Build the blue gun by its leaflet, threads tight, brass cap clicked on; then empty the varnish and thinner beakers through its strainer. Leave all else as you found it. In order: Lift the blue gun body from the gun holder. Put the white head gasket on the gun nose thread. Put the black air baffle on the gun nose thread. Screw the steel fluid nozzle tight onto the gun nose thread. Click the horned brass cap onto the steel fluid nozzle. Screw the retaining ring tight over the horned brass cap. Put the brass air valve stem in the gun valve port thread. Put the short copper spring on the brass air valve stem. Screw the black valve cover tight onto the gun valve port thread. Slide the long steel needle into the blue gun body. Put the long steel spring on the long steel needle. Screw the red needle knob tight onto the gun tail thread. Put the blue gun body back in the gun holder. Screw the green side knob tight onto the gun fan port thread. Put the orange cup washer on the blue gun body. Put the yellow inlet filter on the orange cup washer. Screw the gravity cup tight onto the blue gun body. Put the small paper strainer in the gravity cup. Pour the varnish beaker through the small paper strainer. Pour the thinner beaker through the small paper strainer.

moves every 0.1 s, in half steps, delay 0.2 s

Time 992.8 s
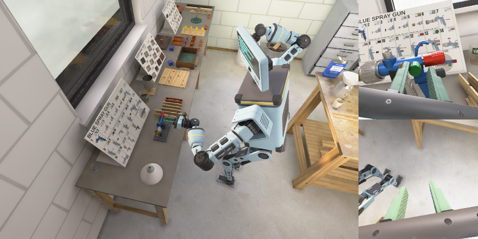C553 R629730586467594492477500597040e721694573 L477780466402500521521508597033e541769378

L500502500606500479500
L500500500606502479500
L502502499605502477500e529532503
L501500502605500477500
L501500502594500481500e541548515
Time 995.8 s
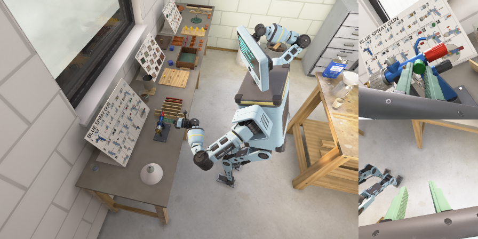C553 R629730586467594492477500597040e721694573 L476780466402500521513580559021e537763379

L500498500395500523500e483472507
L500500500395500523500
L499502503395500523500
L499504503393500524500e481474512
L499504503392500522500
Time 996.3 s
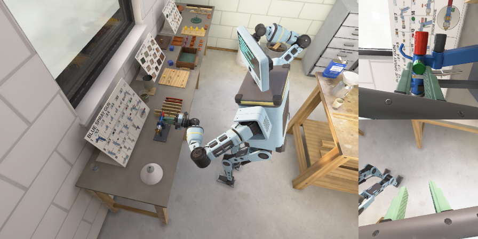C553 R629730586467594492477500597040e721694573 L477779465402500522492593464021e533756380

L497504504394500521500
L496504502394500521500e485472515
L498504501394500521500
L497504499394498521500
L497504499392498522500e484470517
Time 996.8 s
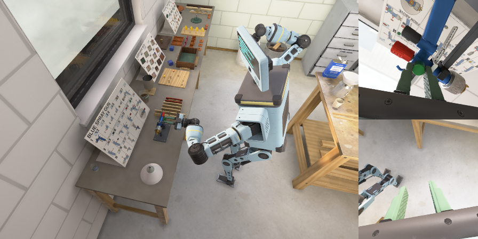C553 R629730586467594492477500597040e721694573 L477779466402500522478516404020e528748383

L496504497392498522500
L496502497394498521500
L495502496394496521500e485464523
L495500496393496524500
L495500496393498524500
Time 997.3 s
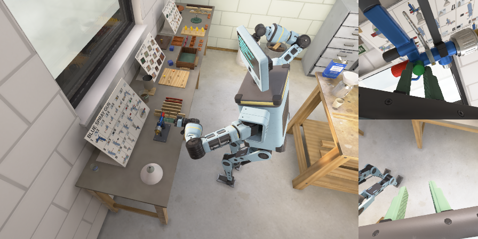C553 R629730586467594492477500597040e721694573 L477780466403500522487418444020e524740388

L497498499395498523500e486462530
L497498499395496523500
L497496499407498521500
L498496501447500512500
hold
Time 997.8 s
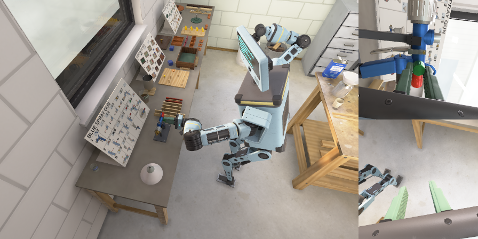C553 R629730586467594492477500597040e721694573 L477780466402501522507407536020e521730395

L498496501497500504500
hold
hold
L498496501501500502513
hold
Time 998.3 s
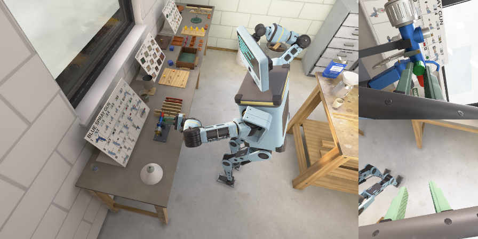C553 R629730586467594492477500597040e721694573 L477780466402501521509410543020e521729396

hold
hold
L503502501512500498500
L503502501554500490500
L502502499590502482500e509532473
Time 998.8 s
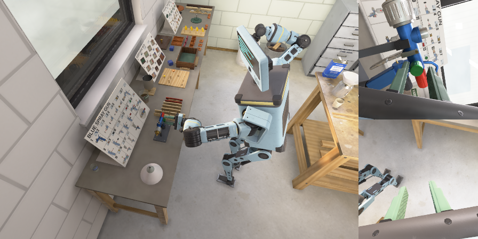C553 R629730586467594492477500597040e721694573 L476780466402500521509409540033e521729396

L499502498605502477500
L500500500606502479500
L500502500606502479500
L500502500606502479500e513532477
L500500500606502479500
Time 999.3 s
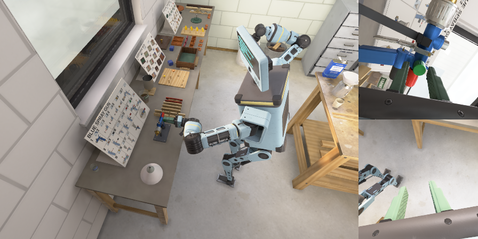C553 R629730586467594492477500597040e721694573 L476780466402500521491409459033e524740388

L501500502606502479500
L502502499606500479500e514530484
L500500500606500479500
L500500500606502479500
L500502500606502479500e514528488
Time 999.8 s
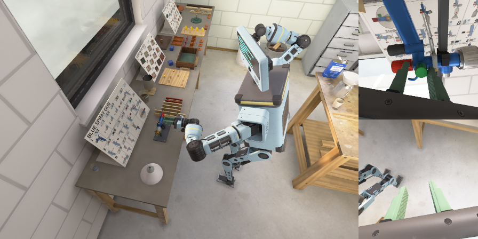C553 R629730586467594492477500597040e721694573 L476780466402500521479499402033e528748384

L500500500606502479500
L501500502606500479500
L503502501606500479500e514526493
L501502502605502477500
L500500500606502479500
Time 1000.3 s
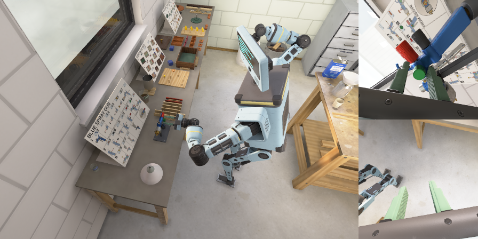C553 R629730586467594492477500597040e721694573 L476780466402500521487579440033e532756381

L500500500606500479500e515526494
L500500500608500478500
L501500502606502479500
L502502499605502477500e518526495
L500500500605500477500
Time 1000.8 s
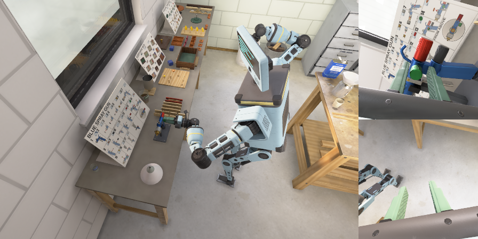C553 R629730586467594492477500597040e721694573 L476780466402500521507593535033e537764379

L500500500606500479500
L501502502606500479500e521528498
L500504500605502477500
L500502500606502479500e522528500
L501502502606500479500
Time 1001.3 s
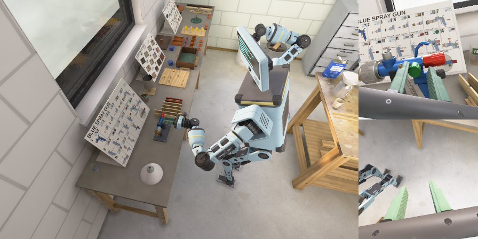C553 R629730586467594492477500597040e721694573 L477780466402500521521518596033e542771379

L501498502607500476500
L500500500605500477500e527532504
L502500499606500479500
L501500502606500479500e532536510
L501500502594500481500
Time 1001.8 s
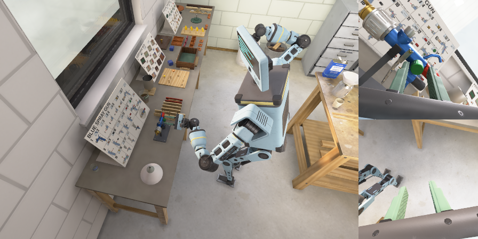C553 R629730586467594492477500597040e721694573 L476780466402500521514425565033e550781380

L501500502553500488500e528528510
L500502500516500496500
hold
hold
L500500500498500501491
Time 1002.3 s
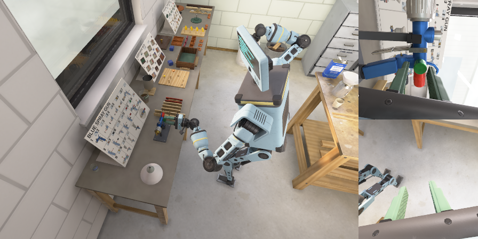C553 R629730586467594492477500597040e721694573 L476780466402500521503401517033e555786382

hold
L500500500500500500491
hold
L500502500500500500492
hold
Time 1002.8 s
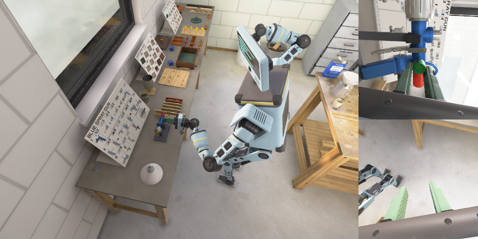C553 R629730586467594492477500597040e721694573 L476779466402500521504402517021e555786382

L500502500491500500492
L500502500461500507500
L499502498433500514500e474474489
L499498498422500518500
L499498498419500517500
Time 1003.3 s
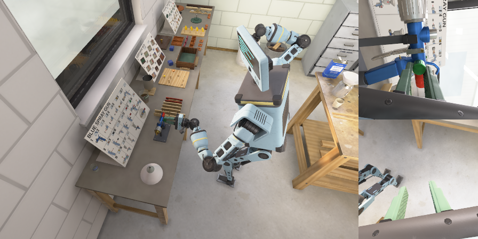C553 R629730586467594492477500597040e721694573 L477780466402500522511414549021e553784381

L499496498419500517500e472468494
L499494498430500516500
L500494500460500510500
hold
hold
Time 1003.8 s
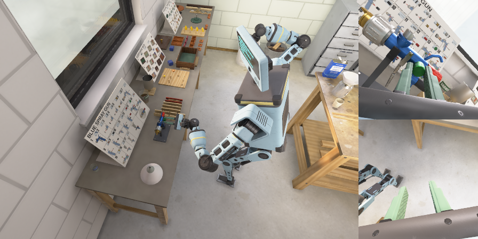C553 R629730586467594492477500597040e721694573 L476780466402500522519454587021e547777379

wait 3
L503496501
hold
hold
L503496501482500505500
L503496501468500508500
L500498500476500506500
L500498500
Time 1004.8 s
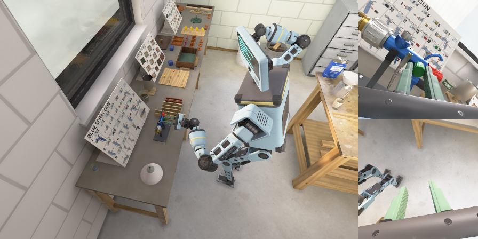C553 R629730586467594492477500597040e721694573 L477780466402500522520462590021e546776379

hold
hold
L503498501501500502518
hold
hold
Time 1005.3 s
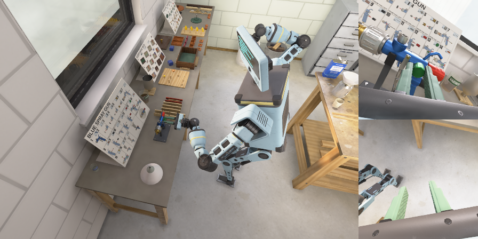C553 R629730586467594492477500597040e721694573 L476780466402500521520469593021e546776379

hold
L508504498496500497500e497492495
L526504493493500495500e499490489
L533504494486500489500
L529508496476502483500
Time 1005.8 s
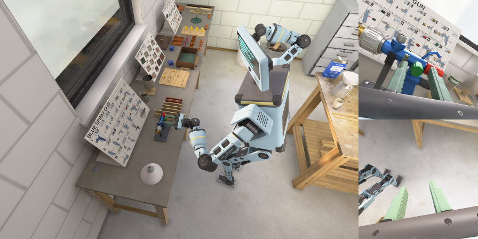C553 R629730586467594492477500597040e721694573 L479779466402502521520471593039e546775378

L521508498470504482500
L521510501469504480500
L523510501470504477500
L523510501470506477500
L522510502470508477500e480480506
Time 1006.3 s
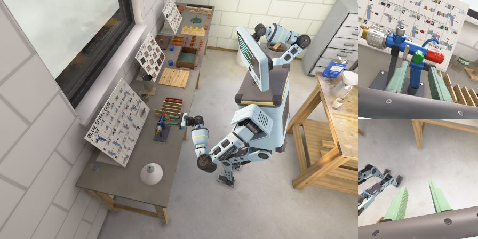C553 R629730586467594492477500597040e721694573 L486782465405524521520492598039e544772377

L522510502471508479500e479478507
L522508502471510479500
L523510501473512478500
L524510503473512478500
L524508503473512478500
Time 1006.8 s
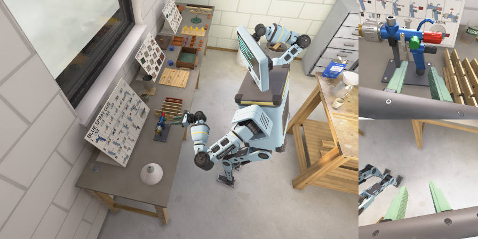C553 R629730586467594492477500597040e721694573 L492785466414548519529515594039e539767379

L522508504475514477500
L524510503475516477500
L524510503476516476500
L524508503476516476500
L525508505477518478500
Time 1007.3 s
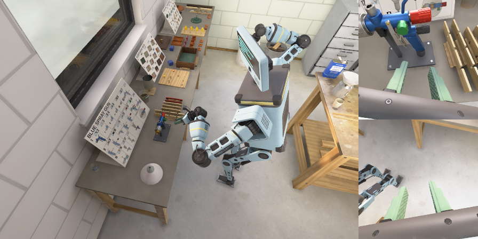C553 R629730586467594492477500597040e721694573 L499787467429569516547529584039e535763382

L525508505479520477500
L524508503481520476500e486482512
L524506503481520476500
L525508505481522476500
L527508504483522475500
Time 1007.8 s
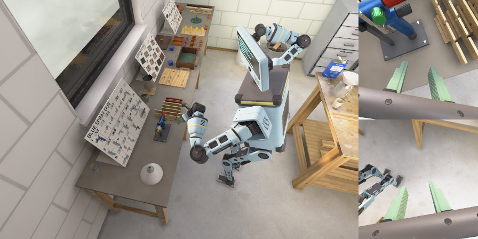C553 R629730586467594492477500597040e721694573 L506789468448585512567532567039e531760386

L525506505483522475500
L525508505484524474500
L525506505487524475500
L527506504487524475500e488480511
L527506504489524474500e485472510
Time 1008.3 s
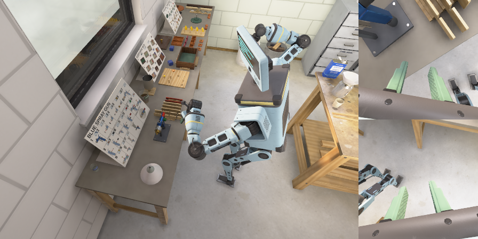C553 R629730586467594492477500597040e721694573 L513792469472596507586523545039e529758391

L524506503490524476500e489478508
L526506502492524475500e489478510
L525504505493524474500e490480512
L520502503496520479500
L510502502497510490500
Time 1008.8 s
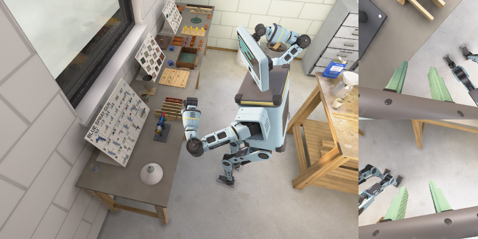C553 R629730586467594492477500597040e721694573 L520793470496600501598504522039e526752393

hold
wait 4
L497502499
hold
hold
hold
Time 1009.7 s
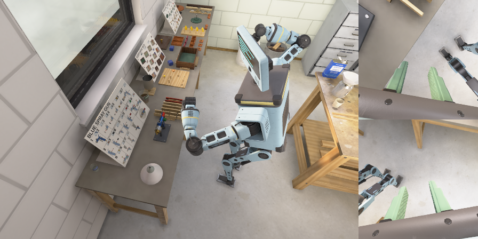C553 R629730586467594492477500597040e721694573 L521794470500600500598500517039e526752394

B500499500
B501497499
B503494498
B504490497
B505486496
B506483495
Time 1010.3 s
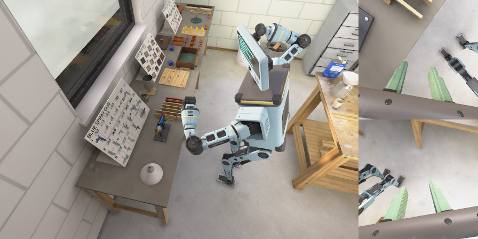C553 R629730589467594492477500597040e722694576 L521794473500600500599500517039e525752397

B507480494
B509477493
B510475493
B510473492
B511470491
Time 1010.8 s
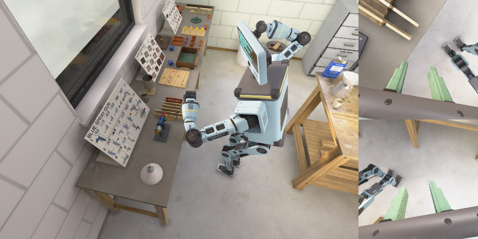C553 R634730603467594493480500598040e726694586 L523794490500600500599500514039e525752412

B512468490
B513466490
B513464490
B513463489
B514462489
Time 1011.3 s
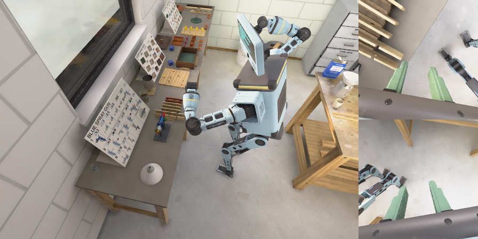C553 R641730620466594494483500599040e732694601 L526794511500600500599500511039e526752436

B514462489
B515461488
B515461488
B514461488
B514462489
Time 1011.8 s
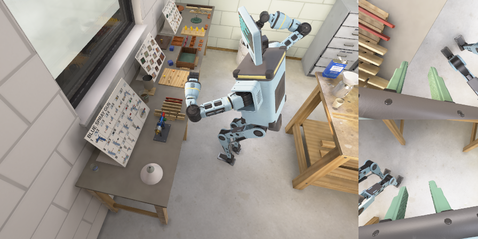C553 R651730643466594496488500599040e741694620 L531794539500600500600500507039e528752463

B514462489
B514463489
B513465489
B512467490
B512468491
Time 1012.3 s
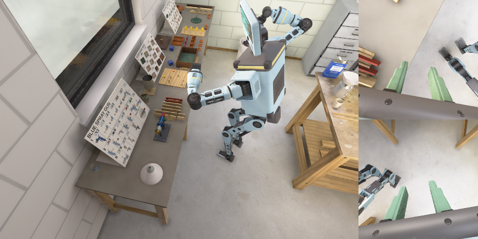C553 R662730666466594497492500600040e750694637 L538794568500600500600500502039e530752489

B511470492
B510473492
B509476493
B508479493
B507482494
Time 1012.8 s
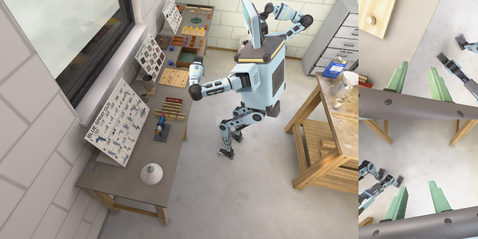C553 R671730681466594498495500600040e758694650 L543794586500600500600500499039e533752510

B506485495
B505487497
B503491498
B502495498
hold
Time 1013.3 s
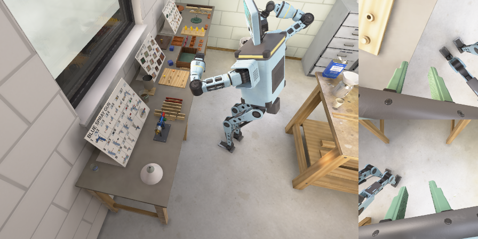C553 R674731688466594499497500600040e762694657 L546794595500600500600500498039e535752520

B506500499
B516501499
B529502497
B540502495
B549503494
